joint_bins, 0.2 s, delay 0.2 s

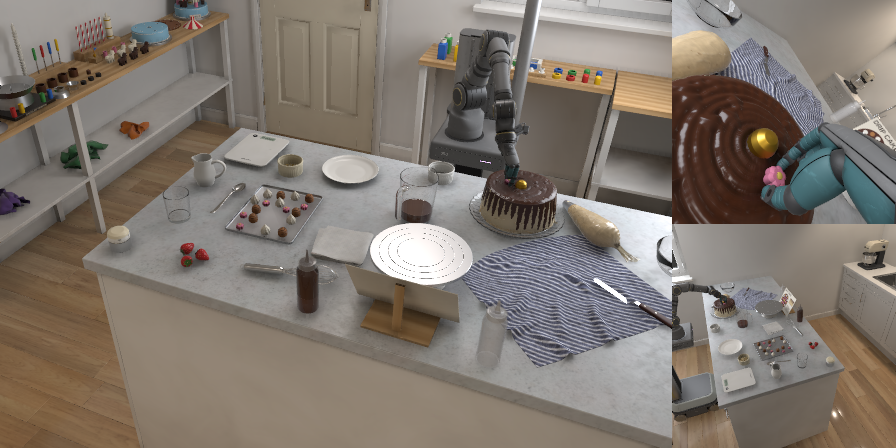R joints -44 21 -22 96 19 28 -16, 521 240 129, 0 0 -100, 89 46 0, 12, tips 13 23 104, 12 57 105, 6 37 54. Torso joints 577. Base. Camera 2344 408 1162, -76 -31 -57, -39 92 1

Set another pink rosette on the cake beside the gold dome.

128 121 124 118 122 145 132 51 128 127 128 128 127 128 128 128 131 128 128 128 128
